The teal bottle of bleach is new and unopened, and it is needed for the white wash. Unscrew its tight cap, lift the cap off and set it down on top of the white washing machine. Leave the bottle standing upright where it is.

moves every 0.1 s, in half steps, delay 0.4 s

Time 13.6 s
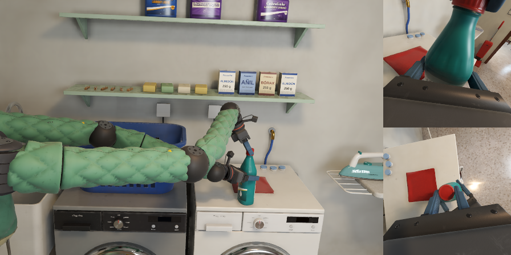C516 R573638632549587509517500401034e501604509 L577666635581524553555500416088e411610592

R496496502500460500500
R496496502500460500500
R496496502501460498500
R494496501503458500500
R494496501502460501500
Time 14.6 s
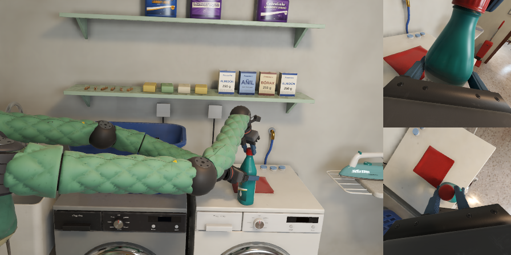C516 R573638632531587539578500438034e507608494 L577666635581524553555500416088e411610592

R494496501500460500500
R494496501500460500500
R494496501500460500500
R494496501500460500500
R494496501500460500500
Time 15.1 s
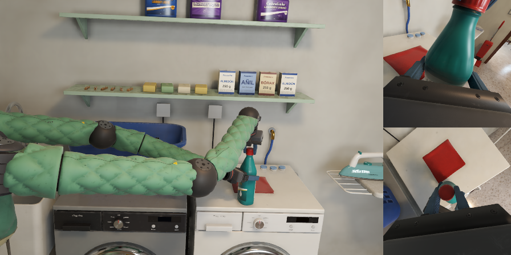C516 R573638633515587548595500470034e507609493 L577666635581525553555500416088e410610592

R493496500500458500500
R493496500500460500500
R493496500500460500500
R491496498500460500500
R491496498500464500500
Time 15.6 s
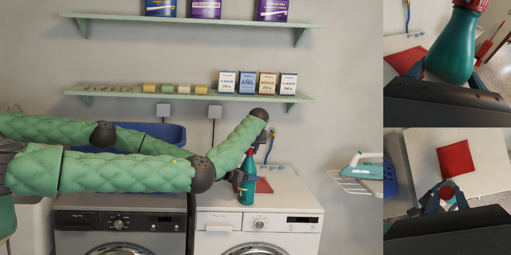C516 R572638633497587550600500506034e506608497 L577666635581525553555500416088e411610592

R491496498500470500500
R492496497500478500500
R491496496500484500500
hold
hold
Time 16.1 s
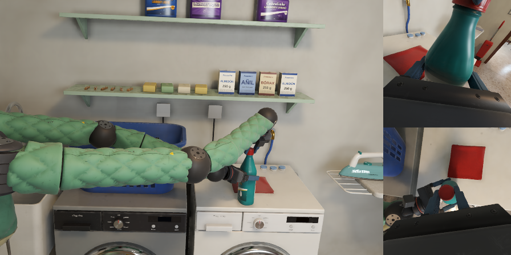C516 R572638633481587546592500539034e503604506 L577666635581525553555499416088e410610592

R492496497500500500500
hold
hold
R491496498500502500520
hold
